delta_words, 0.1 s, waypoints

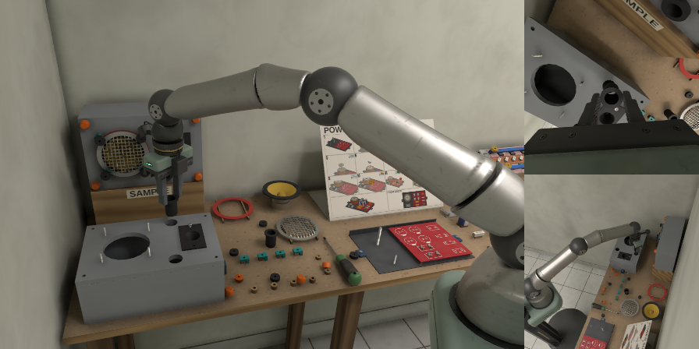R -204 476 817, -4 100 4, 57 -1 82, 37. Base. Camera 670, 2 45 89, 100 -4 0

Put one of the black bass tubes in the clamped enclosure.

R left 2 down 17 near 7 tipaway 0 close 10 B500500500
